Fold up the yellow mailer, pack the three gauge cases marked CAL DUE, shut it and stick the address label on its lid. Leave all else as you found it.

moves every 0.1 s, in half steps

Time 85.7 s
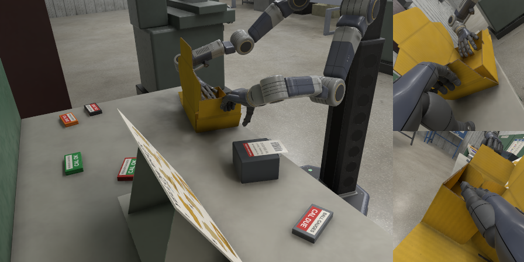C528 R500646590528592472530464412027t551605574i526641601m505654602r483645598l459623585e545594646 L526623509481592533546538420065t515493624i521413625m504413625r487413621l473411609e600608515

hold
Rt501499501l501500500
Rl500500499
Rt500500501 Lm499498500
R497502501500500500500l500501499 L497502501
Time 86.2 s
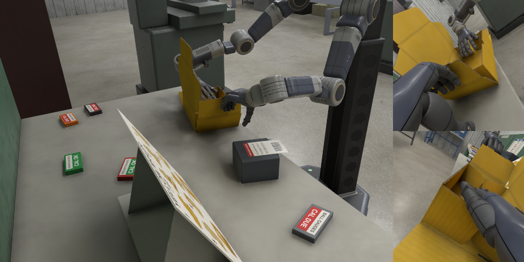C528 R500646590527592473531465412027t552605574i526641601m505654602r483645598l460622587e545594646 L526623509481592533546538420065t515493624i521413625m504413625r487413621l473411609e600608515

Rl500502498 L500508493500500500500
R500504500498500496500t499500500l500502497 L503510488
R502502501498500503500t499499500 L506506490
R499500502497500512500t500499500l499501498 L506504494m501501500
R496500502496500514500t499500500
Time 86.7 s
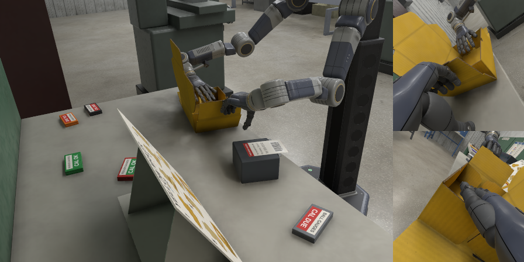C528 R498645589520593470534465413028t552604574i526641601m505654602r483645598l460622587e547597647 L526625507481592533546538420065t515493624i521413625m504412625r487413621l473411609e600608514

R496500502498500511500l499502497 L502500501
R499502502499500506500
Rt498501500 Lm500501500
hold
Rt497501500
Rt498501500
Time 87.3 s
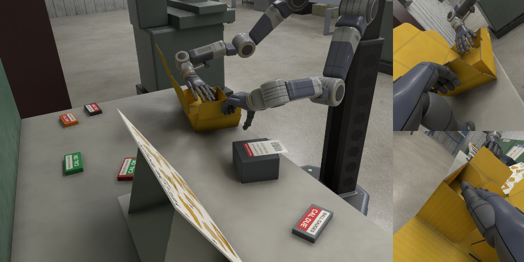C528 R497645589516594469535465413027t550606574i526641600m505654602r483645598l460621587e548598648 L526625506481592533546538420065t515493624i521413625m504413625r487413621l473411609e600607514

hold
Rt499500500 L503500502
Rt500499500
L503502502
Rt500500501
hold
